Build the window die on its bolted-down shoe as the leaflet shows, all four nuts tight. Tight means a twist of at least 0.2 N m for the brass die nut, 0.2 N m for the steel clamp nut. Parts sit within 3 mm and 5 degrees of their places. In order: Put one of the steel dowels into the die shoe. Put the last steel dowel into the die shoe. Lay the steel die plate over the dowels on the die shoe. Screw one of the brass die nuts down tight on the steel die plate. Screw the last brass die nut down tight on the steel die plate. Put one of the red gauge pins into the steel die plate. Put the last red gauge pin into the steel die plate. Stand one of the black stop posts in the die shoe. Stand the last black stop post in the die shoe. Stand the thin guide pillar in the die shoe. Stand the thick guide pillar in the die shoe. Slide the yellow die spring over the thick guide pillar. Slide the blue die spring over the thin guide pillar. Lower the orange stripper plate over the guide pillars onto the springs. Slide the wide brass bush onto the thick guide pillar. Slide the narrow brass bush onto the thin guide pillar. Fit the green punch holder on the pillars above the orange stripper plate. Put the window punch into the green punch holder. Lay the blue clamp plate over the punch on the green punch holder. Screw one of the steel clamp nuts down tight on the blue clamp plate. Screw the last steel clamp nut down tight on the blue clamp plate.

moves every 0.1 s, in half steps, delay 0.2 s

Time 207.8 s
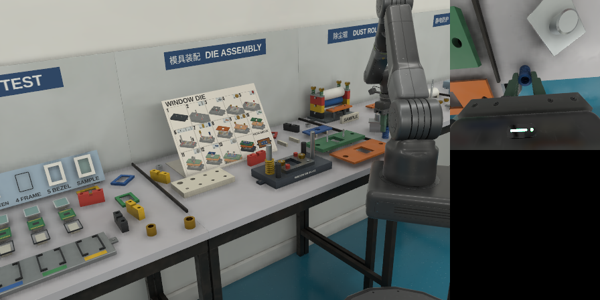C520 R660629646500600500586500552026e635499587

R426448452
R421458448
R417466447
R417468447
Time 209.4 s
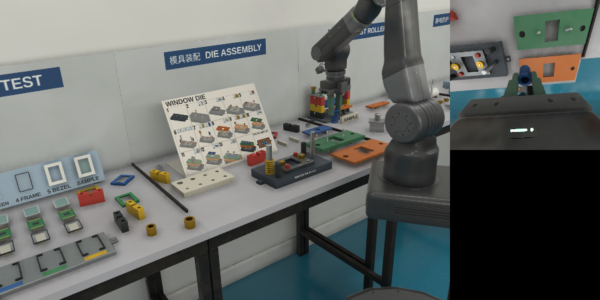C520 R590599601501600500586499552026e613476537

R432496459
R439502463
R458512474
R479520486
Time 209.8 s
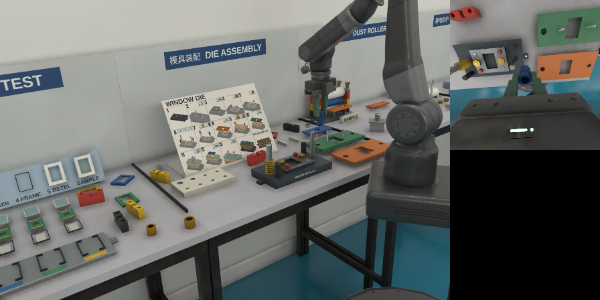C520 R575597592501600500586499552026e611476534

R493514495
hold
hold
hold
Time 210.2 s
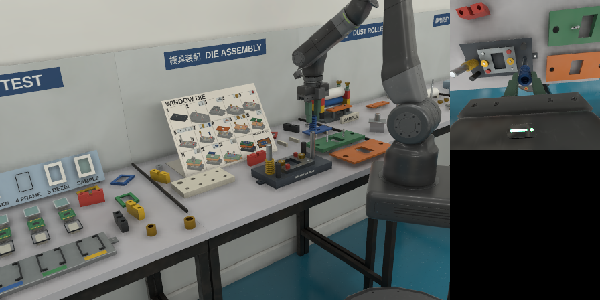C520 R571600589500600500586500552026e608477535

hold
hold
hold
R502500501
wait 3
R501510498
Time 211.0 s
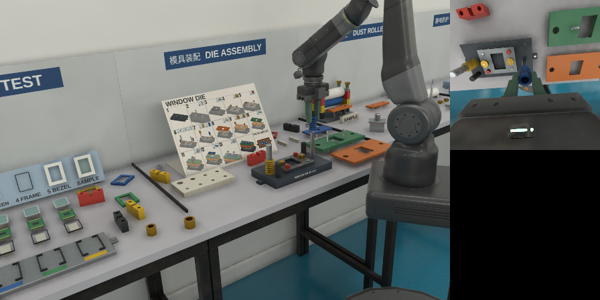C520 R571600590500600500586500552026e608477535

R501526498
R501542498
R501554498
R501560498
R500562500
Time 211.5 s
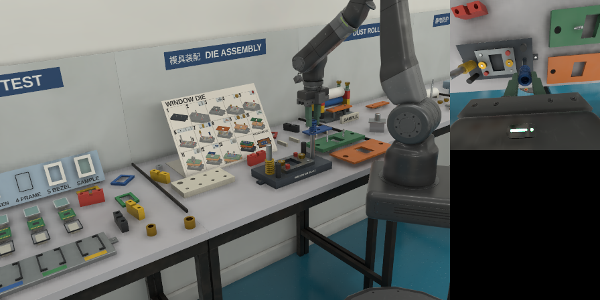C520 R571607589500600500586500552026e603479540

R501562498
R501558498
R501550498
R501540498
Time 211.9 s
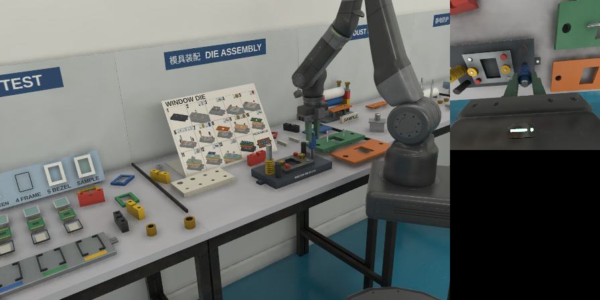C520 R571621589500600500586500552026e593484548

R501520498
hold
hold
R500500500500500500514
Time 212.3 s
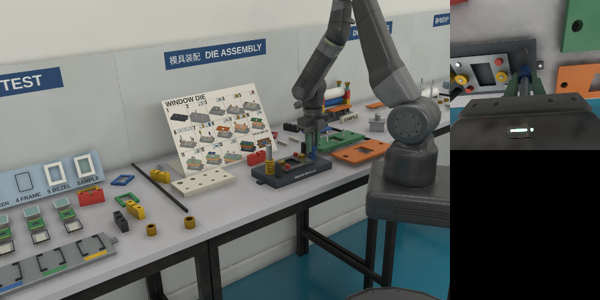C520 R571628589500600500586500552026e589487552

hold
hold
hold
hold
hold
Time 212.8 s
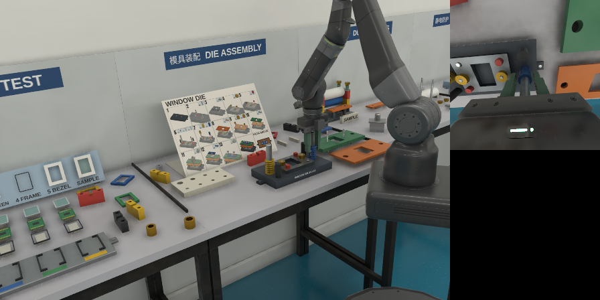C520 R571628590500600500586500552040e589487552

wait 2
R503454499
R503410499500498500500
R508394501500492500500
R515400505500486500500
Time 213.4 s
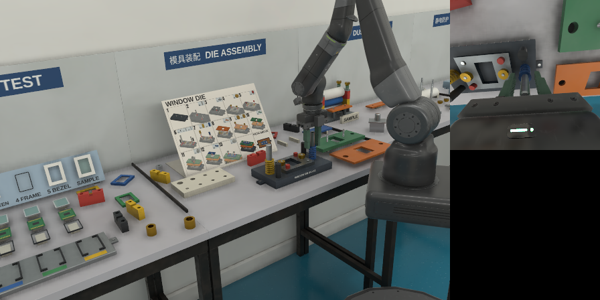C520 R571619590500600500585500552040e596482546

R524416511500478500500
R533436514500470500503
R536462517500466500500
R538484518500464500500
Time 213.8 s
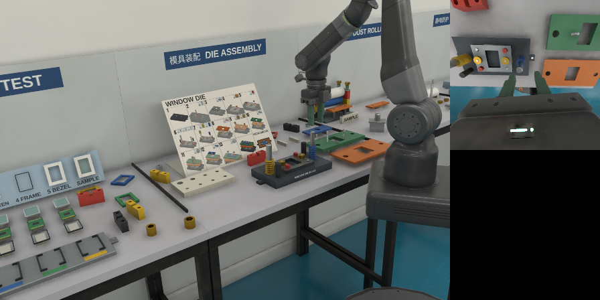C520 R576600592500600500575500566040e610477535

R536500517501464498500
R536506517501466498500
R536512517500466500500
R538518518500464500500
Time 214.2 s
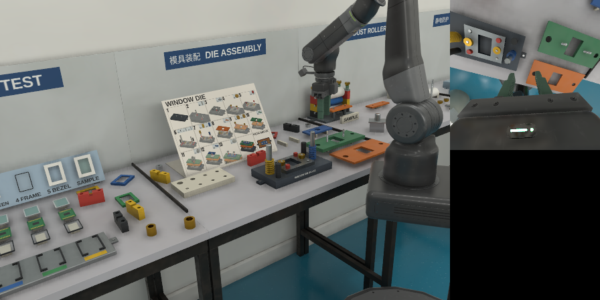C520 R584599596500600500555500583043e613476536

R536524517501464498500
R536526517501464498500
R536528517500464500500
R536530517500466500503
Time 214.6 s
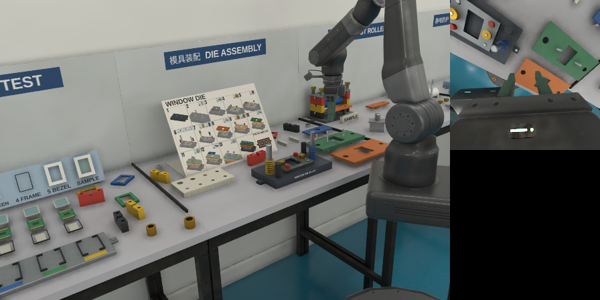C520 R592604600500600500530500595043e612477541

R536530519502466501500
R536532517502464501500
R537532515500464500500
R537532515501466498500
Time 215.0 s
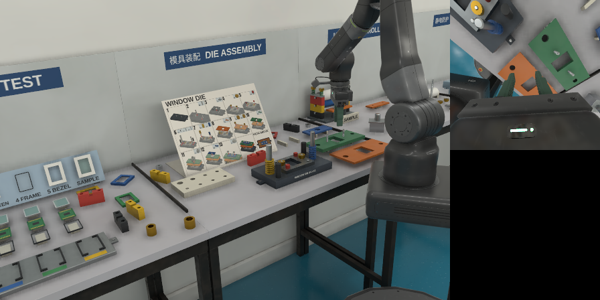C520 R600611604499600500504500600043e611479548

R536534517503466499500
R536536517500464500500
R536538517500464500500
R536540517503464499500
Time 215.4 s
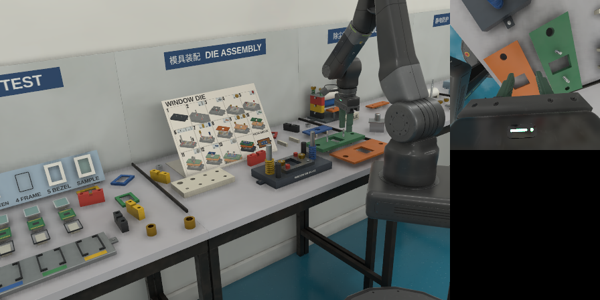C520 R608619608500600499477500597046e611483558

R534546517503466499503
R531548515500470500500
R522542510500478500500
R512530502500488500500
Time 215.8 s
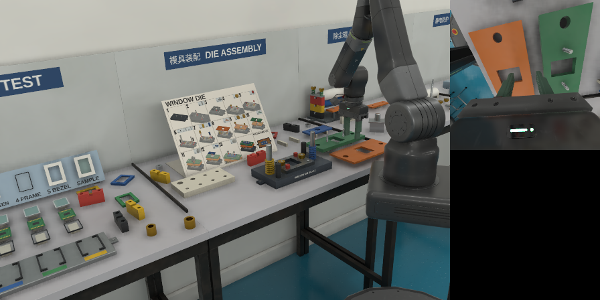C520 R616629613500600500453500588046e612488570

R503514499
hold
hold
R501498498
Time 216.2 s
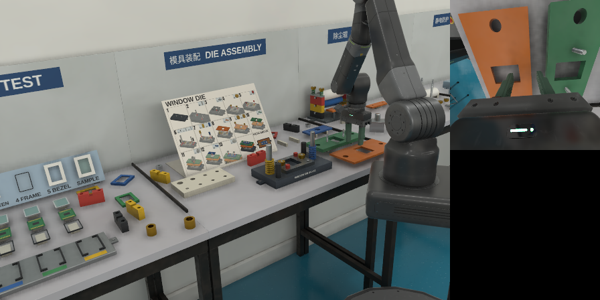C520 R617633613500600500448500585049e611491574

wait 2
R502518501
R502534501
R502536501
R501528498
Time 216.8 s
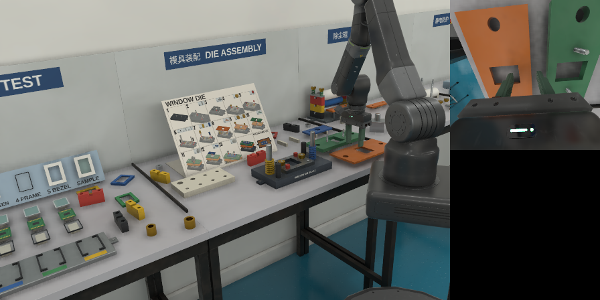C520 R618637614500600499448500585049e611493578

R499516497
hold
R501500498
R501500498501500498460
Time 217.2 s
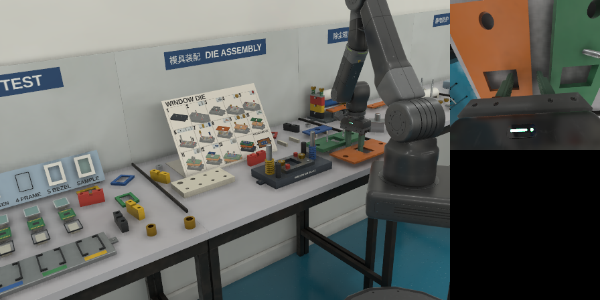C520 R618641614500600500448500585049e610496581

R501498498501500498460
R501498498500500500460
hold
R501500498502500501467
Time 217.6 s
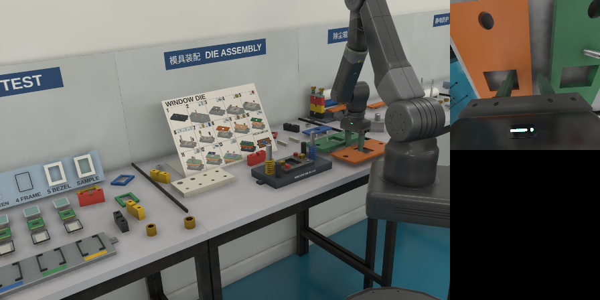C520 R618641614500600500448500585033e610496581

hold
R499500497500500500500
hold
hold
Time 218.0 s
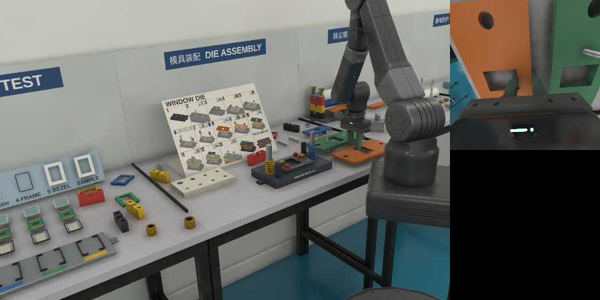C520 R618641614500600500448500586028e610496581

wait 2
R497452497
R491406495
R483384490
R471390487
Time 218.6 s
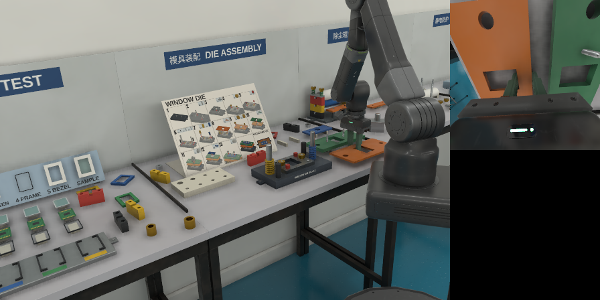C520 R617634614500600500448500586028e612489572

R451402483
R434416477
R419434471
R408452465
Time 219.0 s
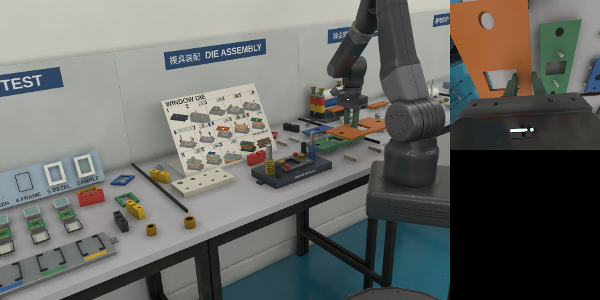C520 R609612610500600500448500586028e613480551

R401468463
R397480461
R397490461
R396494463
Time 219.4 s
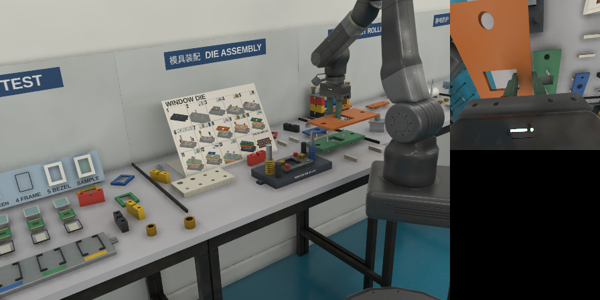C520 R589603603500600501449500586028e610478542

R400498464
R405500464
R408502465
R412506467
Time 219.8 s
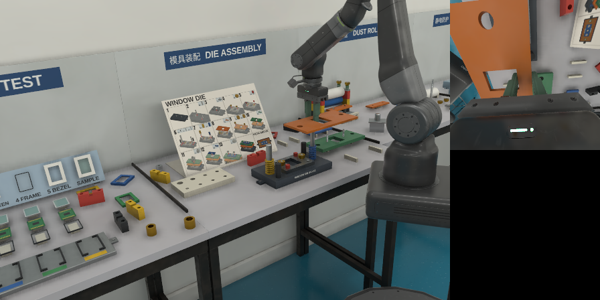C520 R567603595500600501448500586028e602479540

R422512470
R431518473
R454522481
R478522490
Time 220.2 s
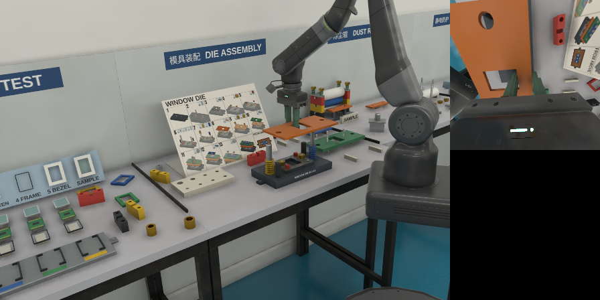C520 R549606588500600501448499586028e592482540

R492512497
hold
hold
hold
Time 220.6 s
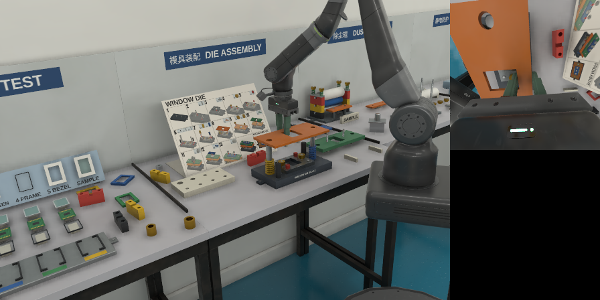C520 R544610587500600501448499586028e588483541

R503506499498500499500
R503518497
R501528496
R501534498
R503540499
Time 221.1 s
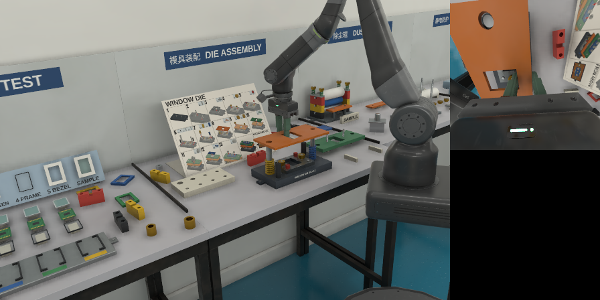C520 R544613587500600500448500586028e586485543

R503542499
R503536499
R503524497
R503510497
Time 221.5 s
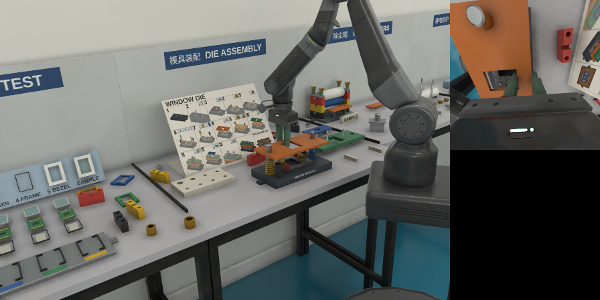C520 R544623587500600500448500586028e579489547

R501500498498500499500
hold
hold
R503500499500500500512
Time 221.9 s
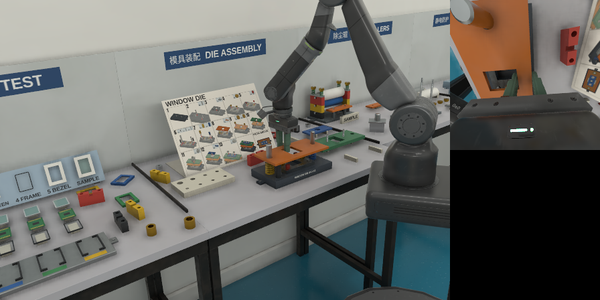C520 R544626587500600500448500586028e578490547

hold
hold
hold
hold
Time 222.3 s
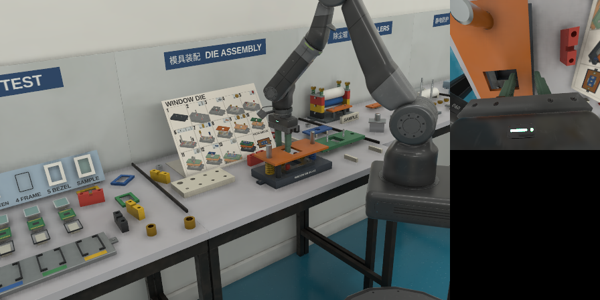C520 R544626587500600500448500586040e578490548

hold
R501452498
R498406495500502500500
R490390481500508500500
R473404467500514500503
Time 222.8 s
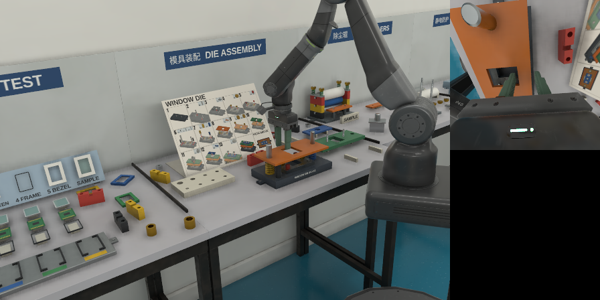C520 R543616586500600500449500586040e584486543

R454432450500524500500
R441464434500534500500
R435492426500536500500
R434510423500536500500
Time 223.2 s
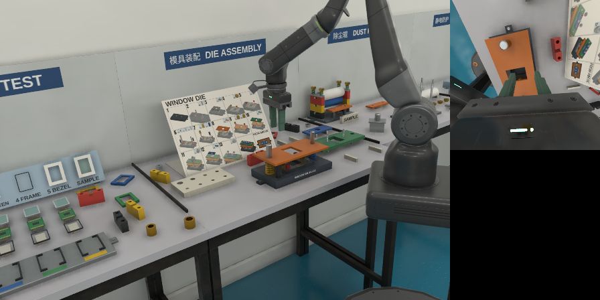C520 R534600576500600500465500594043e591481534

R433520425499538502500
R433522425499538502500
R433522425500538500500
R433522425498538499503
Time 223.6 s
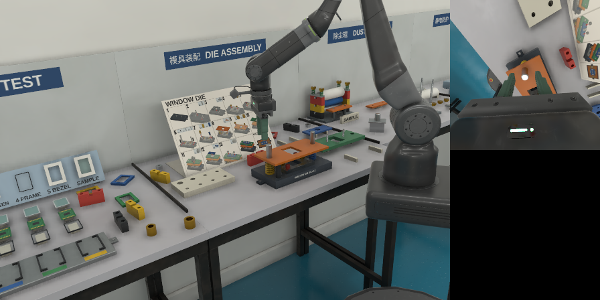C520 R519604559500600501493499600043e582484528

R435522426497538501500
R435522426499538502504
R435522426499536502500
R435522426499536502500
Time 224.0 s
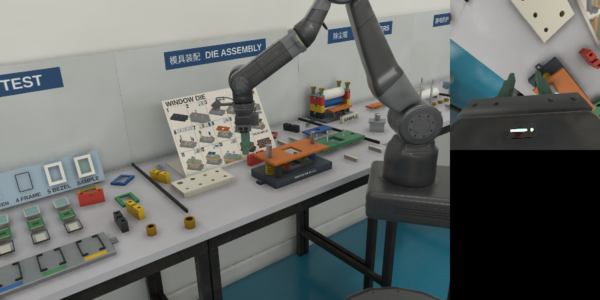C520 R504609543501600500522500598047e571490522

R435522426499538502500
R435520426499538502500
R435520426500538500500
R435522426500538500504
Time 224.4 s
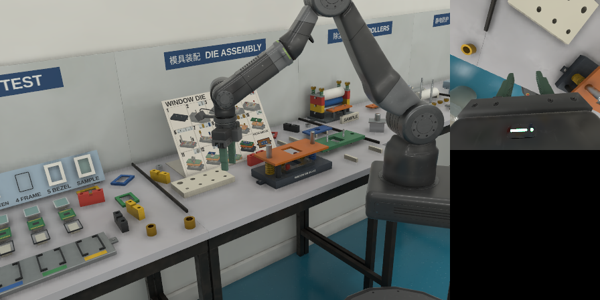C520 R489614526500600500548499588047e560497514

R435522426499536502500
R436522428499536502500
R439526432499536502500
R444532437499532502500
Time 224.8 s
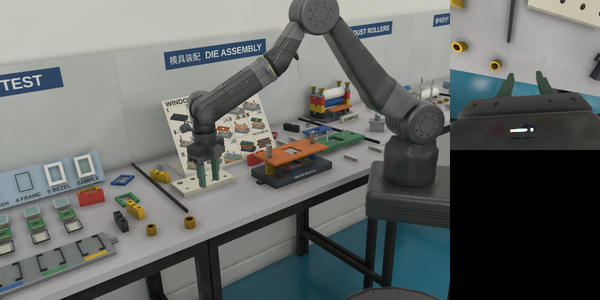C520 R475619510501600501571499571050e550507505

R453540447497526501500
R464546458497522501500
R479540476499512502500
R493530491499504502500
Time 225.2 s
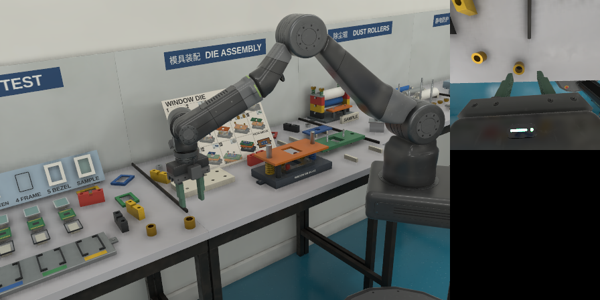C520 R464629497501600500584499554051e541519499

R500514500
R502502501
R502498501500500500500
hold
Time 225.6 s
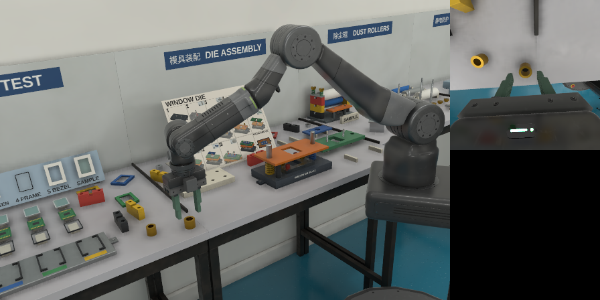C520 R462633496500600500585500552051e539522498

hold
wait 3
R504496501
hold
hold
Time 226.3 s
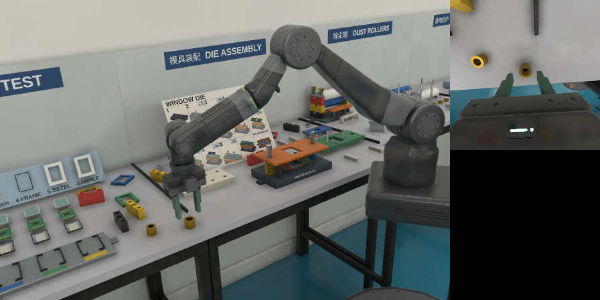C520 R462633496500600500585500552051e539522498

R504498501
hold
R501500503
R501518503
R503536503
R504538501
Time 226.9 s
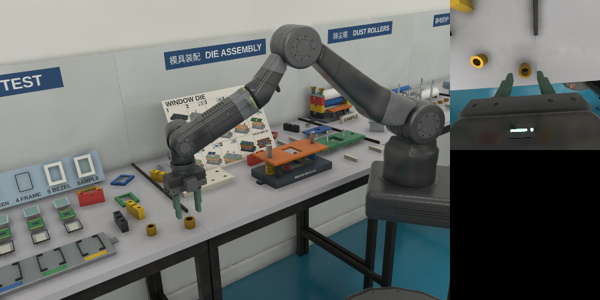C520 R462634496500600500585500552051e539523498

R502530501
R502516501
hold
hold
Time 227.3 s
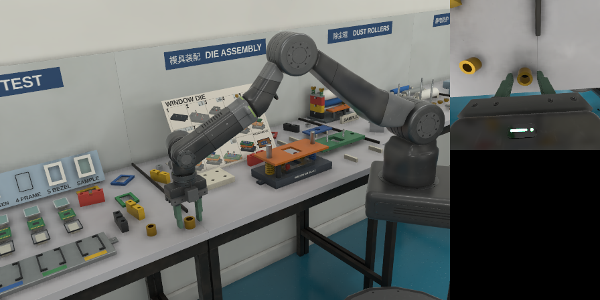C520 R462641496501600500585500552051e537527497

R504498501500500500460
R502498501500500500460
R502498501500500500460
hold
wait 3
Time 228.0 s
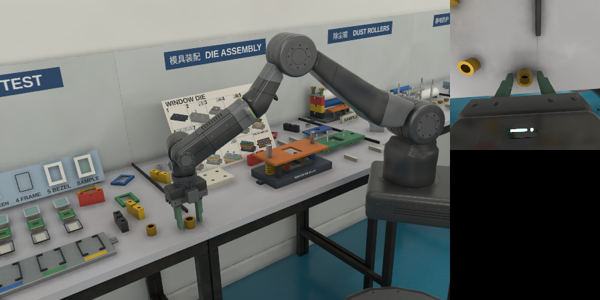C520 R463642496501600500585499552051e536527497

R502498501499500502461
hold
hold
hold
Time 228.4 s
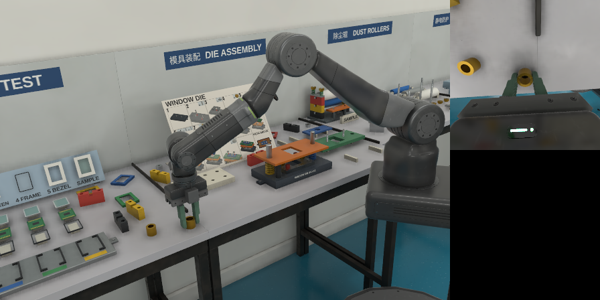C520 R463642496500600500585500552030e537526497

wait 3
R516456514
R532416530
R548408549
R561428560
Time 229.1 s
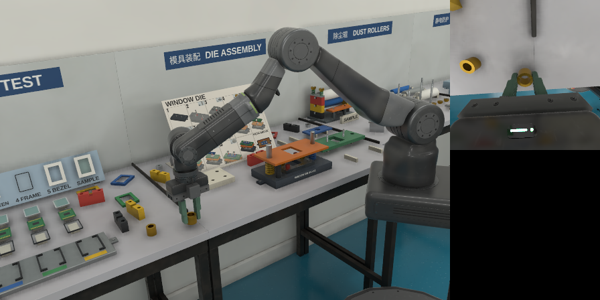C520 R466633500500600500585501552030e541519500

R569444569
R572452572
R575458576
R577462576
